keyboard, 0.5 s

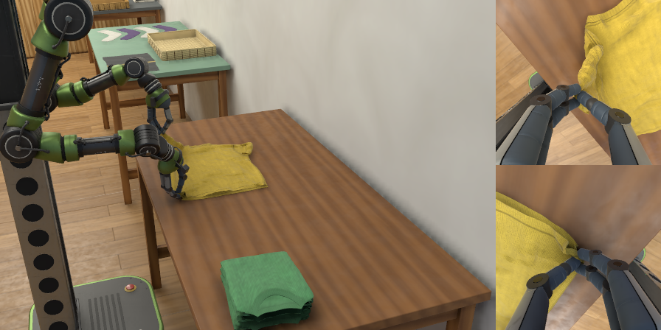R -251 851 1591, 8 99 10, -64 12 -76, 0, tips 0 -6 146, 12 7 148, -12 0 147. L -331 748 1878, 1 100 0, 94 -1 -34, 0, tips 0 7 146, 12 -5 148, -12 -4 148. Base. Camera 876, -1 43 90, 100 3 0

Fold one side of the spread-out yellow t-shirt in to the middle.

R> r1 z21 thumb 0 -17 4 index 0 15 3 middle 0 15 2 L> a11 f1 s2 e1
